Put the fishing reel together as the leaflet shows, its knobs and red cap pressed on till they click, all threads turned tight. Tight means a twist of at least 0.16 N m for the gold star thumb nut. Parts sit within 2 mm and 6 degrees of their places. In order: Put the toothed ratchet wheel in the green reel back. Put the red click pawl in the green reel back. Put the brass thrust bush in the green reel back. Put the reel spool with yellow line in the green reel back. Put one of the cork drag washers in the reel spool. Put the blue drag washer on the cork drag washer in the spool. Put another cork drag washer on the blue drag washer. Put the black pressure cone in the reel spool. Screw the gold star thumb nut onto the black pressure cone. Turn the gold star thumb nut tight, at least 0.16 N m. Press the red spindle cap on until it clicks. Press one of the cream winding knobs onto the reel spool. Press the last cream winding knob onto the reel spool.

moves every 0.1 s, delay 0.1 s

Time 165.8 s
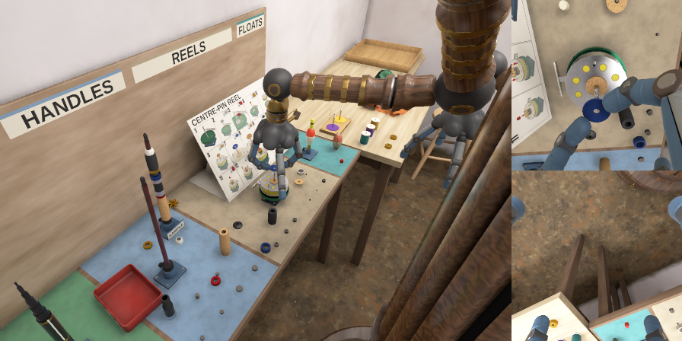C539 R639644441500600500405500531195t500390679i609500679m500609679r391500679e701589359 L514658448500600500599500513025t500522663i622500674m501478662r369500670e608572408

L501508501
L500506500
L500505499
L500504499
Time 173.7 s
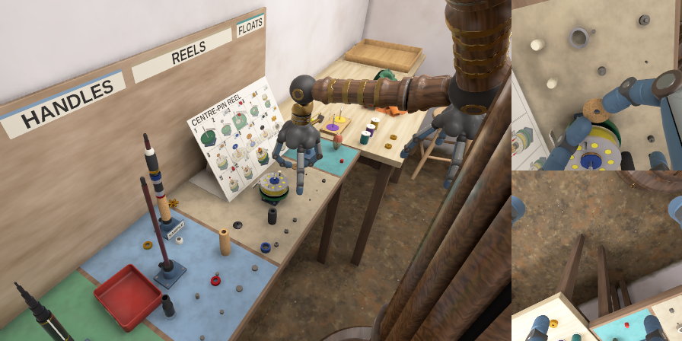C539 R639644441500600500405500531195t500390679i609500679m500609679r391500679e701589359 L531668464500600501600500501024t500522663i622500674m500478663r379500675e613570404

L461475478499498500500
L468476470
L478483470500499500500
L489496477
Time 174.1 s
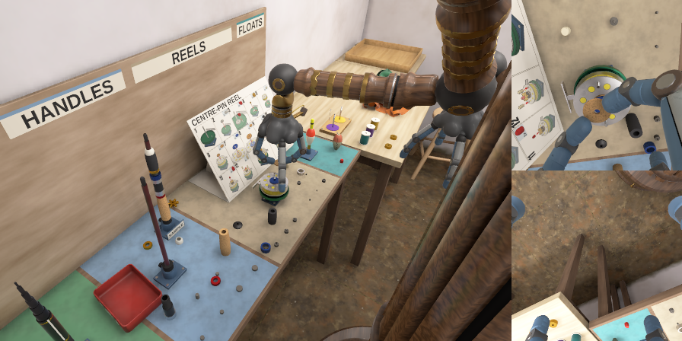C539 R639644441500600500405500531195t500390679i609500679m500609679r391500679e701589359 L516657453500600500600500503024t500522663i622500674m500478663r379500675e609572407

L496504486
L499503494
hold
hold
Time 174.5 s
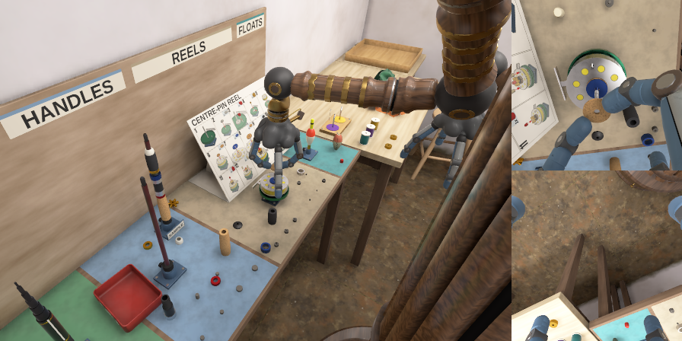C539 R639644441500600500405500531195t500390679i609500679m500609679r391500679e701589359 L514658448500600500600500503024t500522663i622500674m500478663r379500675e608573405

hold
L500506499
L499512499
L499511499
